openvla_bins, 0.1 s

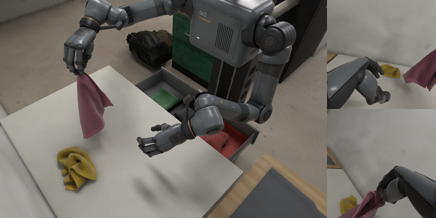R -268 -126 768, -15 92 35, -30 29 -91, 0, tips 15 49 120, 24 53 123, 6 59 126, -13 50 121. L -53 90 809, -64 2 77, 61 -58 53, 50, tips 17 -14 123, 27 -80 125, 6 -80 124, -16 -80 121. Base. Camera 953, 0 -67 -74

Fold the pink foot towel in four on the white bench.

128 129 128 138 134 128 0 128 128 128 128 128 128 128 128 128 128 128 128 128 128 128 128 128 128 133 128 128 128 128 128 128 128 128 128 128 128 128 128 128 128
